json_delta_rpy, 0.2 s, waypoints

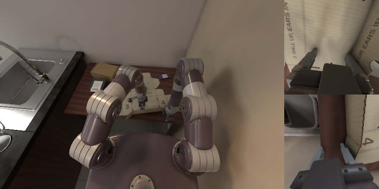R 352 -168 802, 9 1 -100, 98 18 9, 56. L 439 32 795, 0 0 -100, -98 -18 0, 93. Base. Head 3 57. Camera 12 4 1623, 54 3 -84, 5 -100 0

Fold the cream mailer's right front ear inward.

{"right": {"position": {"x": 26.5, "y": -2.7, "z": -0.1}, "rotation": {"roll": -0.2, "pitch": -0.3, "yaw": 0.0}}, "left": {"position": {"x": -1.9, "y": 0.0, "z": -7.4}, "rotation": {"roll": 0.1, "pitch": -0.3, "yaw": 0.1}, "grip": 1.00}, "base": {"forward": -0.2, "left": 0.0, "turn_left": 0.0}}
